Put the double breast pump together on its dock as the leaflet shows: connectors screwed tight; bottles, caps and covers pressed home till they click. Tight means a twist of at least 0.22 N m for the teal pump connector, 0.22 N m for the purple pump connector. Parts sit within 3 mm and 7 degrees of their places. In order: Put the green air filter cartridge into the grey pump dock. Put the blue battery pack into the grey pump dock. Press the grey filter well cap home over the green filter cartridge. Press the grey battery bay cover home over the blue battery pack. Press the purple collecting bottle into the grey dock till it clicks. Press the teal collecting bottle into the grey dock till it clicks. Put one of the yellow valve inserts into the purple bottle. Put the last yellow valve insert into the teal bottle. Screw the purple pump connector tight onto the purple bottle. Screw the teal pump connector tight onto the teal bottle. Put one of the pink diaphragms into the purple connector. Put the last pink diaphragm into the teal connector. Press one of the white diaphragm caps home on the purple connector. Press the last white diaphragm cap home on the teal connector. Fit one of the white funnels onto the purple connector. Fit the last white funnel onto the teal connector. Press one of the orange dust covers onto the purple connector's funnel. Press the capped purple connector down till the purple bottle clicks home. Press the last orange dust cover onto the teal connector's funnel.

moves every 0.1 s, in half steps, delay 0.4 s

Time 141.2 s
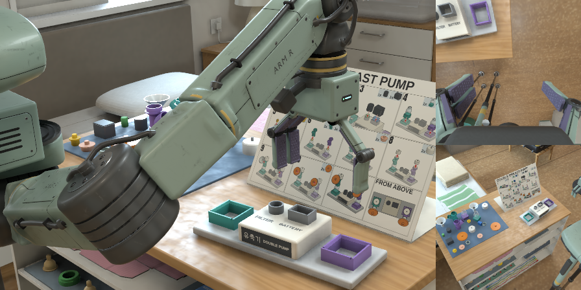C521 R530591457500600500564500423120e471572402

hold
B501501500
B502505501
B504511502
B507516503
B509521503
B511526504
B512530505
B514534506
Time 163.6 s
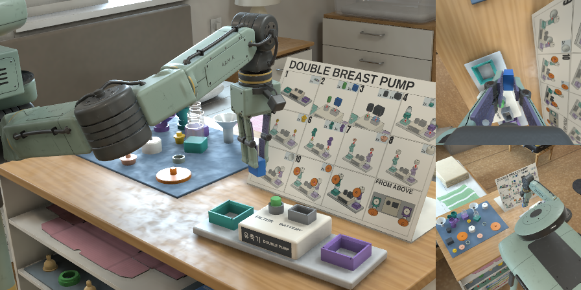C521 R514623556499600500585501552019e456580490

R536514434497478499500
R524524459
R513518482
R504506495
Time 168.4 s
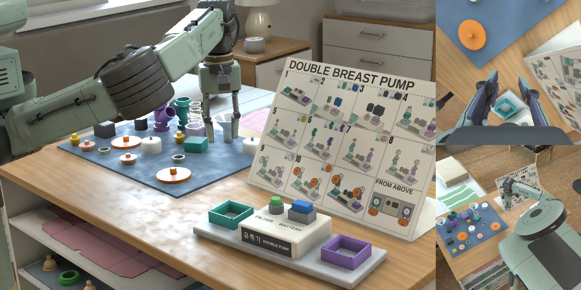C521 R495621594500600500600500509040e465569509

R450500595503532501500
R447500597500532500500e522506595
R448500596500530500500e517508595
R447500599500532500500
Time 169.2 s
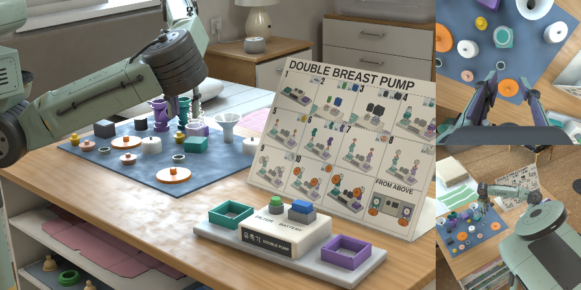C521 R473621635500600500593500464043e478570545

R448500596502532499500e472492598
R447500599502532499500e464492597
R450500595502530499500e460494593
R450500595502532499500e454498594
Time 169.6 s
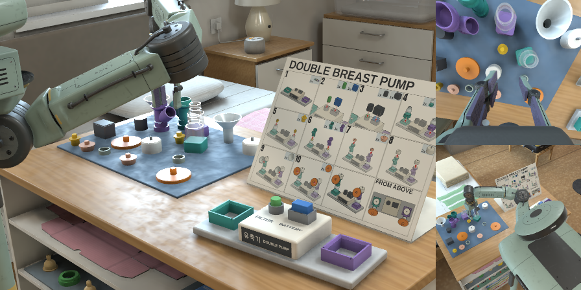C521 R461621655500600500582500442044e477571567

R448500596502532499500e446502593
R451500593502532499500e444506587
R457504583502528499500e444508576
R469520558502520499500e463514551
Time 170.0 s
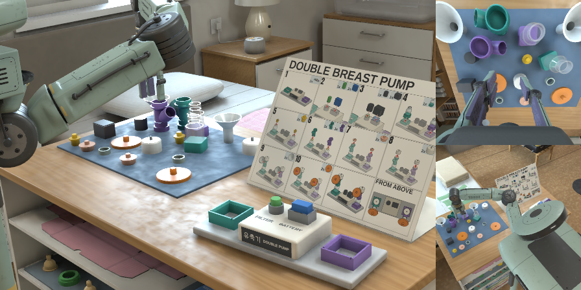C521 R451621676500600499566499425046e470570589

R485534532e485516523
R497526513503502501500
hold
R502500499502500499500
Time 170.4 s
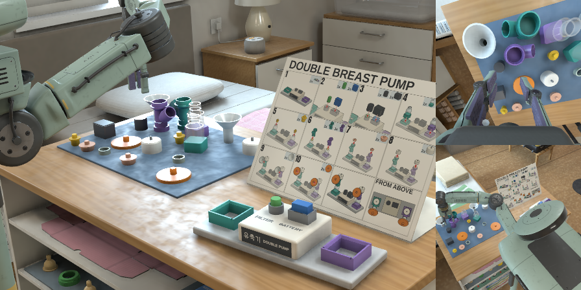C521 R440621695500600499547499412046e458571608

hold
hold
hold
hold
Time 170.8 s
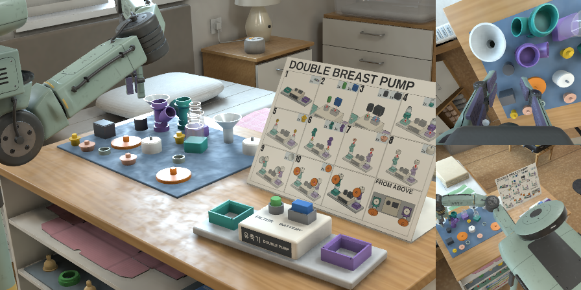C521 R438626700500600499544500410046e456573611

R500522500501498502500
R500546500
R501562502500498500500
R498564501
R500560500e509526500
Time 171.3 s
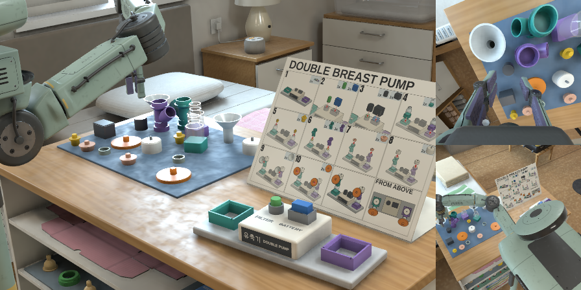C521 R438626699500600500544500410046e456573611

R500558500e507522501
R500548500e505520502
R500542500e504516500
R500522500e504510498
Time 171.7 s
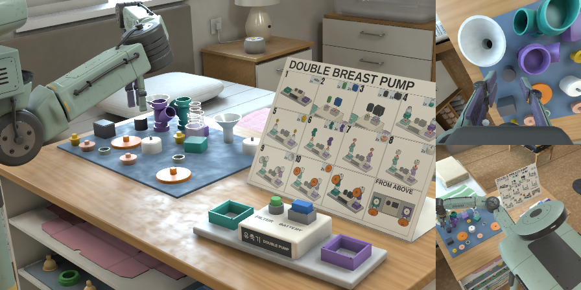C521 R438637700500600500545500411046e458579611

Re502504499
hold
R500500500500500500478
hold
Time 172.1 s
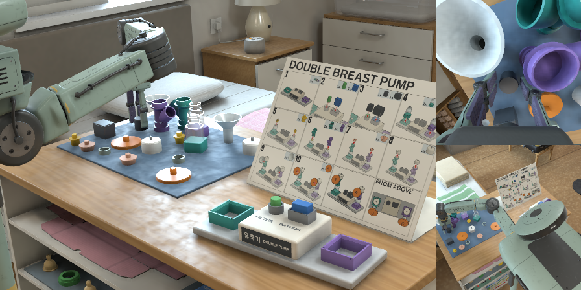C521 R438648700500600500545500411046e459583612

hold
hold
hold
hold
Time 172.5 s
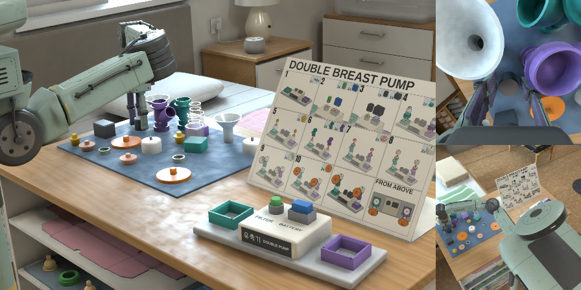C521 R438649700500600500545500411045e460584612

hold
hold
hold
hold
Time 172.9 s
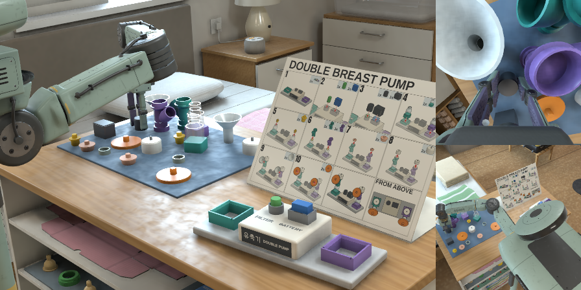C521 R438649700500600500545500411035e460584612

R500470500
R501438497
R504410494e492456493
R507398487e493448486
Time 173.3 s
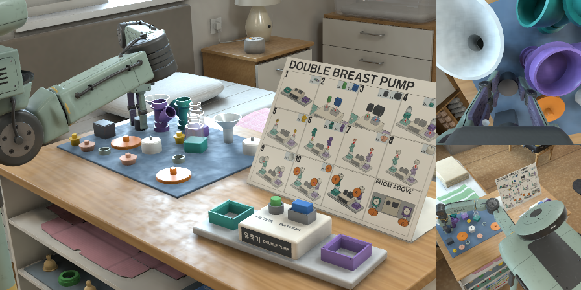C521 R438649700500600500545500411034e460584612

R516398469498504501500e503450471
R525410449498506501500e516452453
R537432427500508500500e532458432
R545456412500510500500e547480417
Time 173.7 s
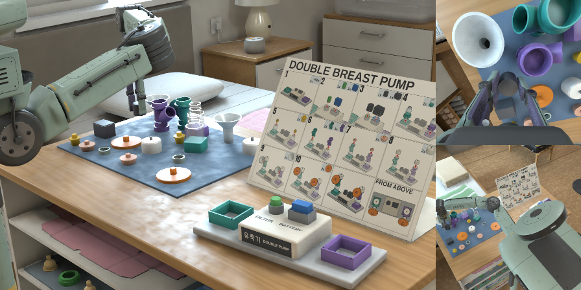C521 R438635699500600501545501411034e459579611

R549478403498510501500e555506411
R552492399498510501500e553508405
R548500401498508501500e542502402
R549500398498508501500e535498397
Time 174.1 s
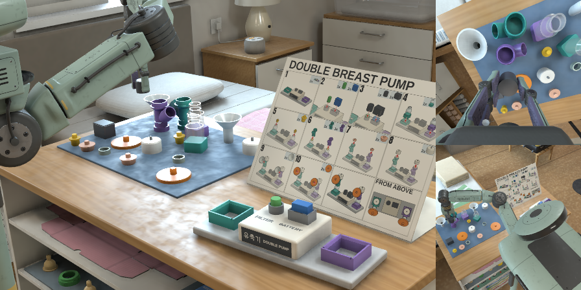C521 R444618687500600501541501409034e462568601

R551500397499510503500e527500396
R551502402499510503500e522506399
R551504402498510501500e515506398
R550502400498508501500e508506402
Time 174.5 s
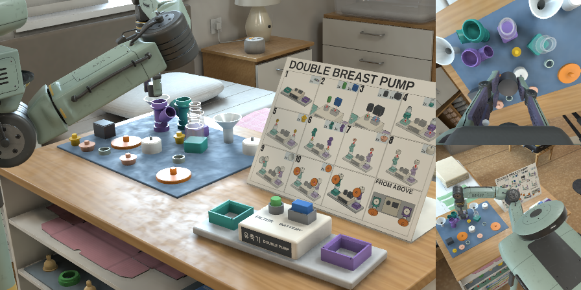C521 R455616666500600501535501406034e473568580

R550502400498508501500e502508398
R551500397498510501500e496510396
R551502397498510501500e491512399
R551500397500508500500e485516402
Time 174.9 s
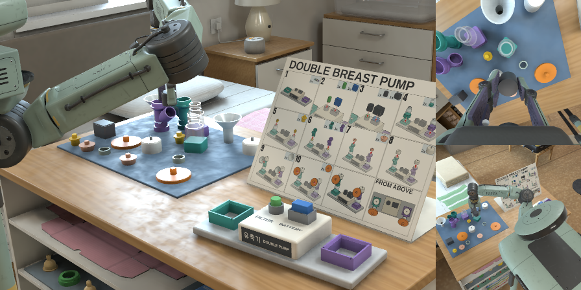C521 R465616645500600502528502404034e478569558

R550500400500508500500e477510406
R552500399498510501500e467496409
R551502402498510501500e466500416
R550502400500510500500e465510419
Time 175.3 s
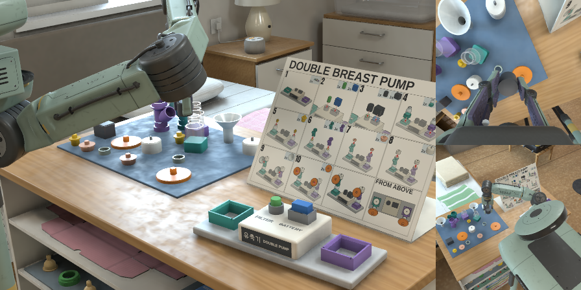C521 R476616623500600502522502402034e477571536

R548500401500508500500
R549500398497508499500
R550500400497508499500
R552500399500510500500e461514441
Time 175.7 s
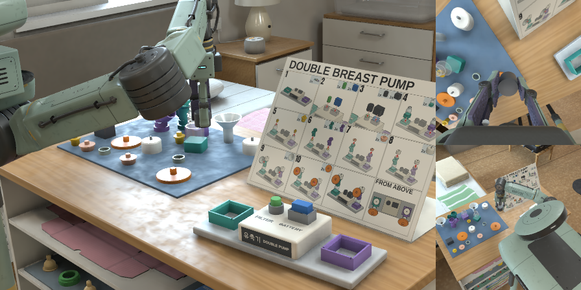C521 R487616602499600502515502401034e471572516

R550500400500510500500e457502448
R550500400499510498500e456494453
R551500402499508498500e462500461
R551500402500508500500e467502467
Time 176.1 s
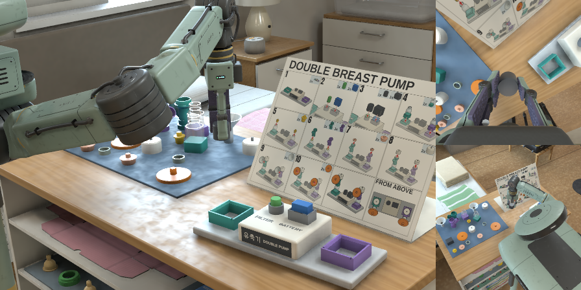C521 R497616580500600502509502400034e463577500

R550502400498510501500e464484474
R547504404497510499500e467482479
R543514413499508498500e477500481
R537530427500506500500e484514481
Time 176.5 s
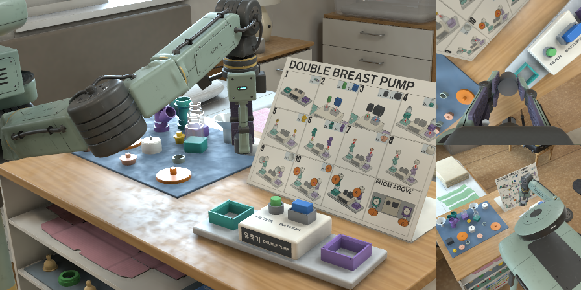C521 R508616559500600503502503400034e455578490

R524542454499504498500e493522486
R512544476499502498500e496524488
R505528493
R502510499
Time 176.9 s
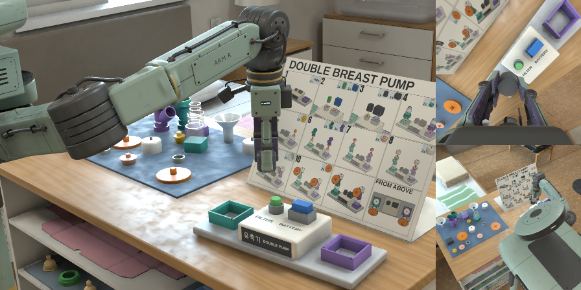C521 R518618540499600503496503400034e448577485

hold
hold
hold
hold
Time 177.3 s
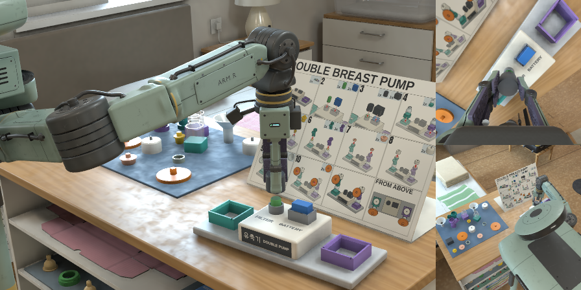C521 R520625535500600503495503400034e447581482

hold
R500512500
R499524498
R499526498
R499522498
R500524500
R500528500
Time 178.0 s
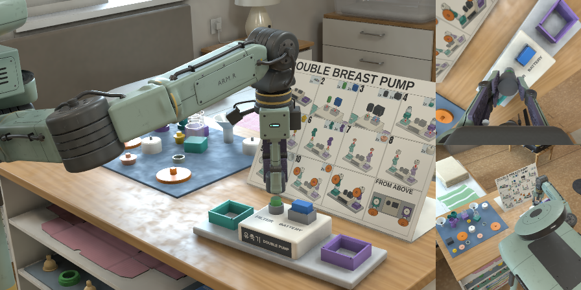C521 R520626535500600502495502400034e447581482

R500530500
R500524500
R500512500
hold
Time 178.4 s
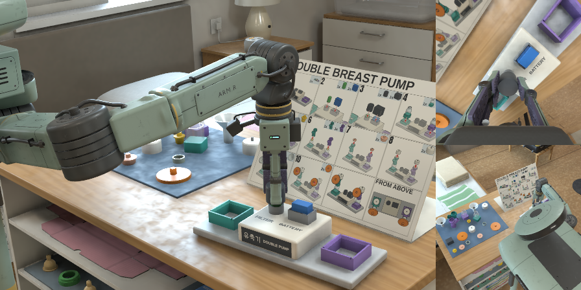C521 R520631534500600503495503400034e447584481

hold
R500508500e501496502
R500512500
R500516500
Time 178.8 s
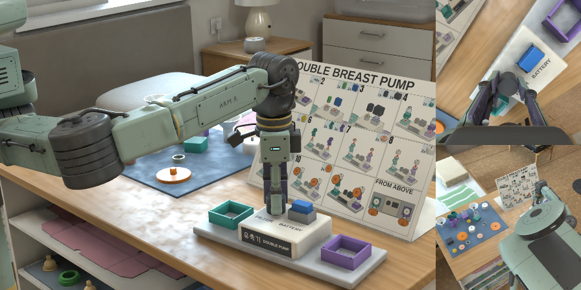C521 R520636534500600502495502400034e447587481

R500518500
R500520500
hold
R500514500
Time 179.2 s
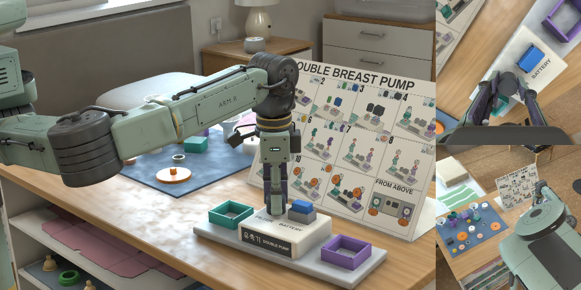C521 R520636534500600502495502400034e447586481

R500508500
R500502500
R500498500
hold
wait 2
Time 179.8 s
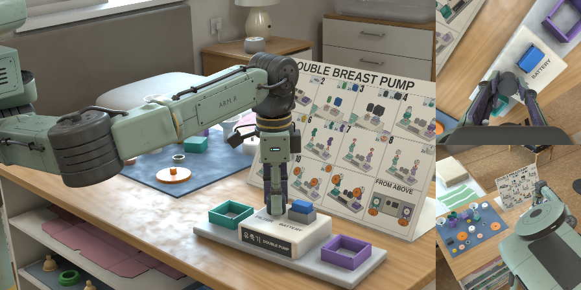C521 R520636534500600502495502400034e447586481

R500498500500500500516
hold
R500498500
hold
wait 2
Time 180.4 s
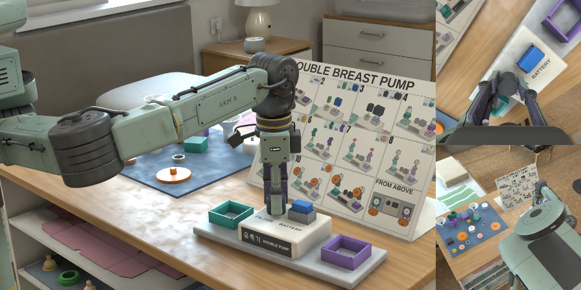C521 R520636534500600502495502400035e447586481

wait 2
R500470500
R497440504e499468507
R483428524500492500500e498460510
R467440546500482500500e501468511
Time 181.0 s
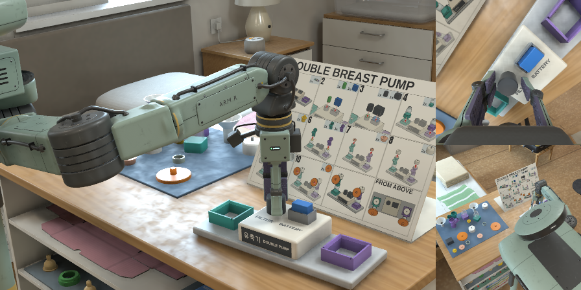C521 R520636534500600502495502400050e447586481

R458464562500472500500e505482511
R452486568500464500500e509494509
R445498578500460500500e516498514
R441500587501460502500e520498517
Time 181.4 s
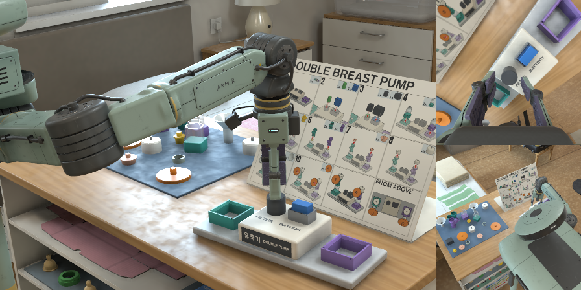C521 R519626536501600502496502400050e447581482

R440500589501462502500e525498523
R438500590500460500500e530498527
R438500590500460500500e534498532
R438500593501460502500e538494539
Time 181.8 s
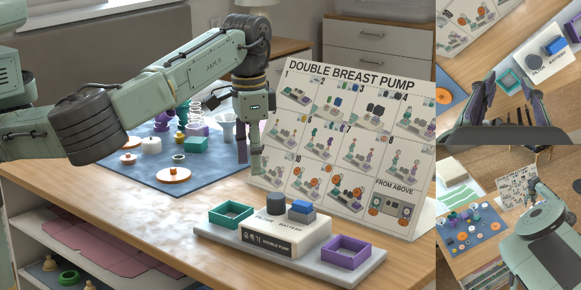C521 R509621551501600502521502402050e449579484

R440502589501462502500
R438500590501460502503
R437500591500460500500e544492559
R438500590500462500500e542488564
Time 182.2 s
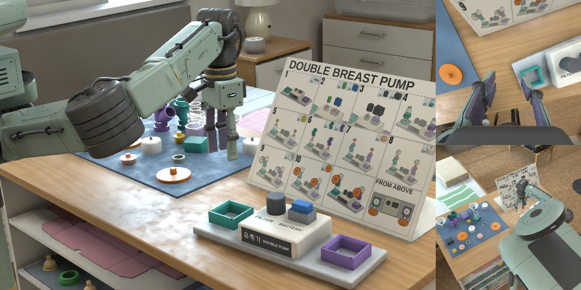C521 R496621570500600501549501413050e455578490

R440500589500462500500e542490568
R438500590501460502500e542494577
R440500589501460502500e539494584
R440500589502462499500e534494588
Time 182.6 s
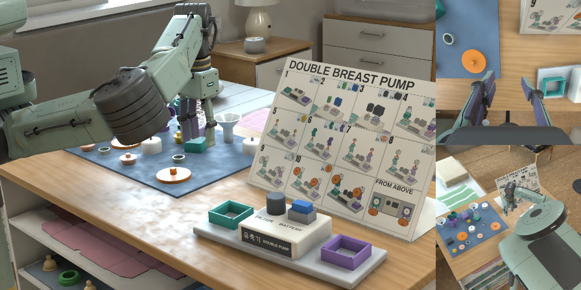C521 R482621589500600501572501430053e464576502

R438500590502462499500e531492594
R437500588500462500500e525492597
R438500590501460502500e519494603
R440500589501460502500e513498604
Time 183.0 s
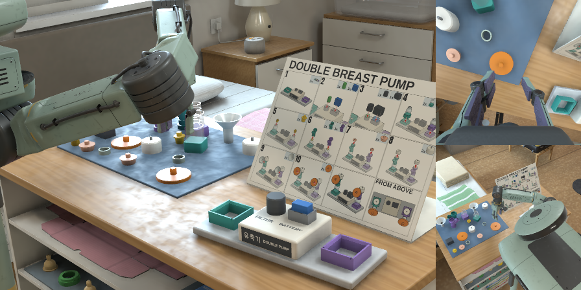C521 R469621608499600500589501454053e473574519

R438500590502460499500e506498607
R437500591502462499500e499500608
R439500587502462499500e491500606
R438500590502460499500e484502609
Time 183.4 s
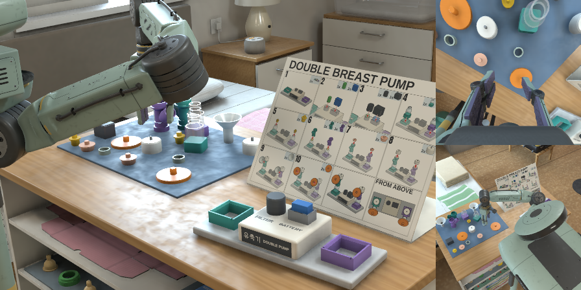C521 R456621627499600500598501481053e478572540

R438500590502462499500e478504606
R438500590500462500503e471506605
R442500588500462500500e465508599
R441502587503460501500e461508594
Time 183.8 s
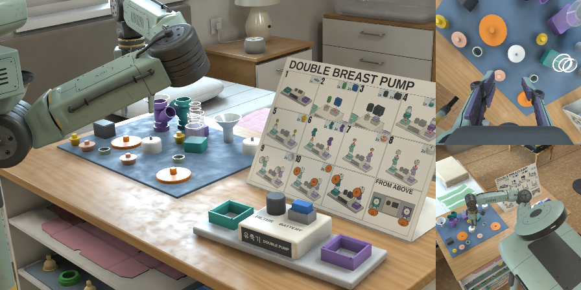C521 R443621647499600500599501510053e478572564

R446504579503460501500e460510584
R450510573502462499500e460514575
R452528572502464499500e459524573
R456546568502468499500e461530565
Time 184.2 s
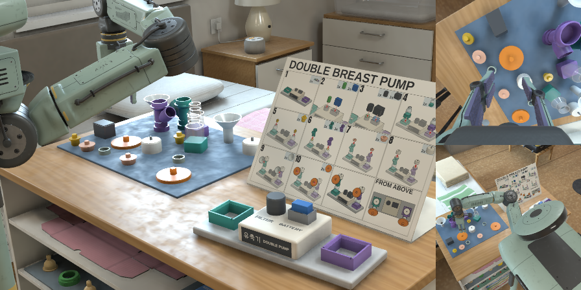C521 R430621666500600499592501538056e472573587

R470554547502478499500e476530541
R487552523503490501500e494528519
R497532508
hold
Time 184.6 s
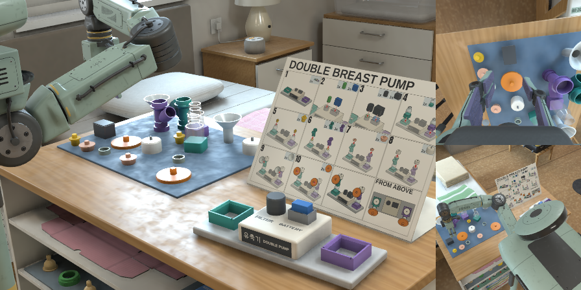C521 R418624682500600499578501563056e462576605

R502500499
hold
hold
hold
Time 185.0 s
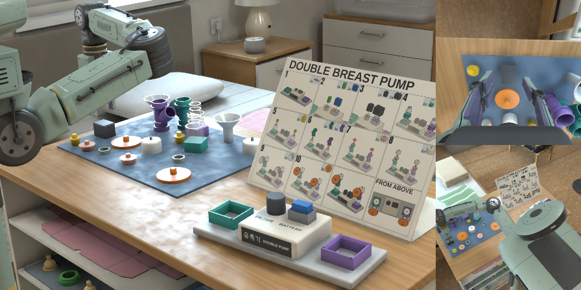C521 R414634689500600499571501570056e459581611

hold
R499522498
R499546498499498498500
R501554497
R502548499e504518500
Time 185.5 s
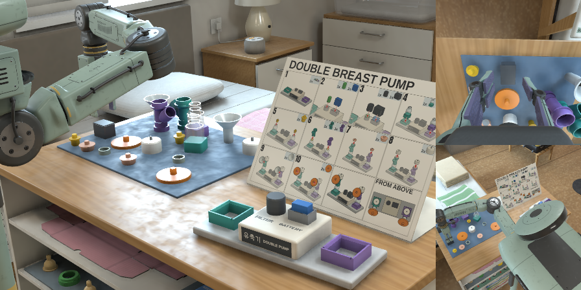C521 R414634689500600500571500570056e459581611

R500542500e505514497
R500538500
R500524500
hold
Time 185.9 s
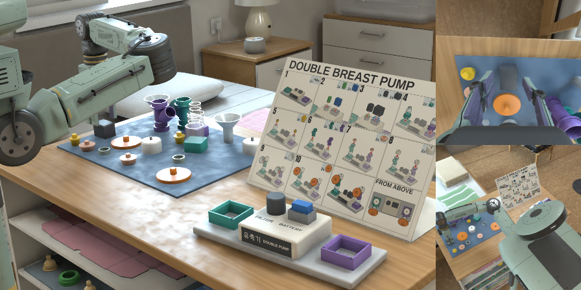C521 R414641689500600499571500571056e460585611

hold
R500500500500500500468
R500500500
hold
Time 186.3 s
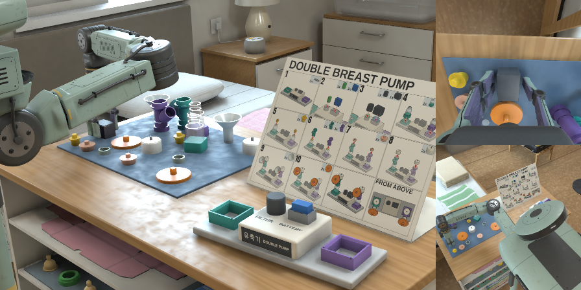C521 R414649689500600499571500571056e461588611

hold
hold
hold
hold
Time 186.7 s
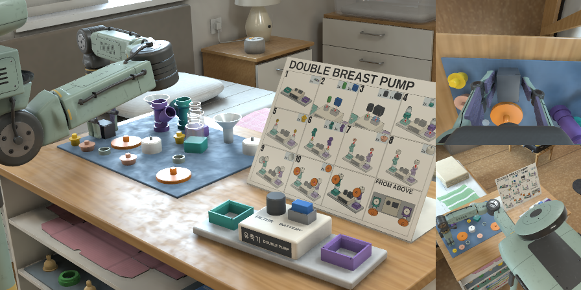C521 R414649688500600500571500571050e461588611

hold
hold
hold
hold
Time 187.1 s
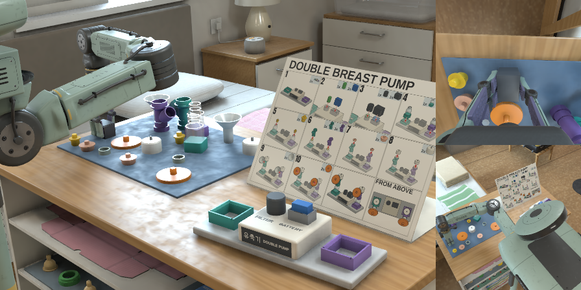C521 R414649688500600500571500571036e461588611

hold
R503472496
R508446489
R527442461e525468460
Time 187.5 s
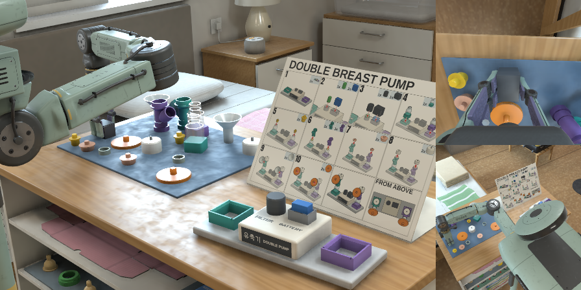C521 R414649688500600500571500571035e461588611

R547456433e544472432
R561472417e554484416
R563484413498498501500e553494410
R563490412e548496406
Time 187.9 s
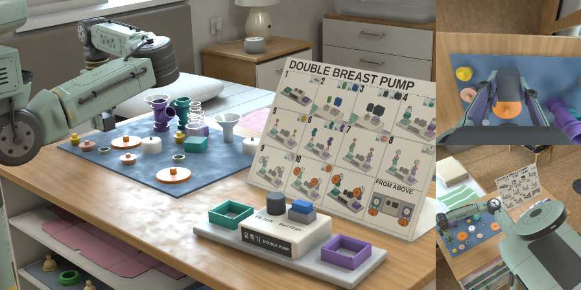C521 R415642687500600500570500571035e461586610

R565490408e543496399
R565490408e536496399
R564490411498498501500e529502399
R563490412e524506398
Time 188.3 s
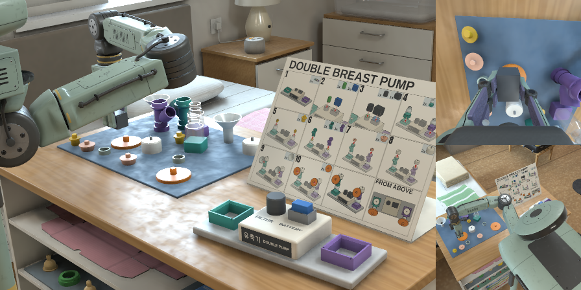C521 R428636670500600500570499571035e472582594

R564490411e517508397
R564490411e510508393
R564490411497498499500e503504393
R563490412
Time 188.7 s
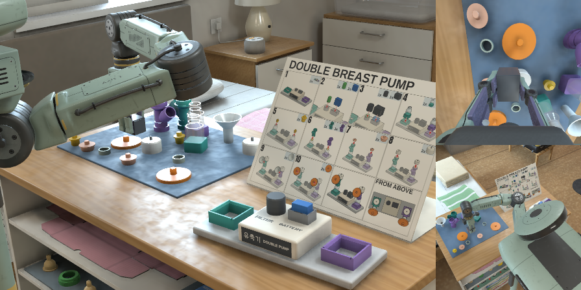C521 R441634650500600500569500572035e480582572

R566490410
R564490411e484508398
R564490411500498500500e468476397
R564488411e463480398
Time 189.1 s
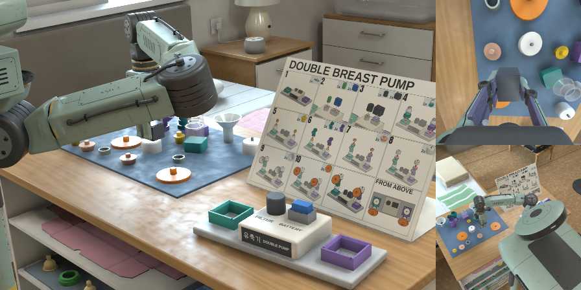C521 R455632632500600500569500573035e482583549

R563488412e465500410
R562490414497498499500e461492419
R564490411e453478421
R564488411e454488427
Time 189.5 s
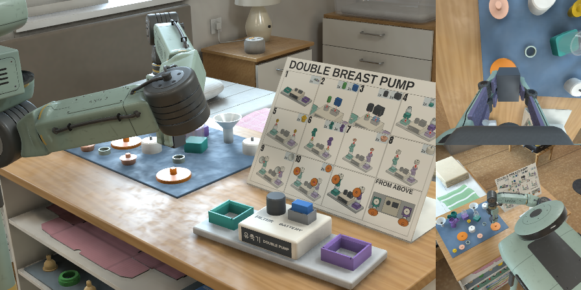C521 R469630612500600500568500573035e478583526

R564488411e459502438
R564490411e462510443
R564490411500498500500e453482448
R563490413e455478456
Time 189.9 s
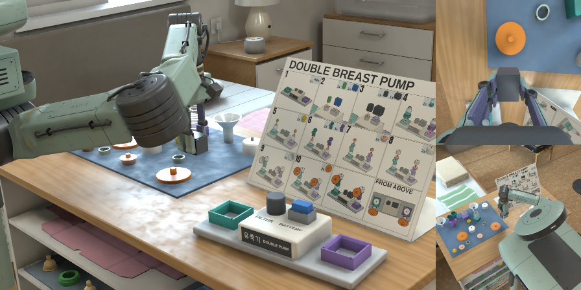C521 R482627594500600500567500574035e469581508

R565488413e464492465
R564490411499500498500e474510471
R563490412e479510477
R563488412499498498500e479498481
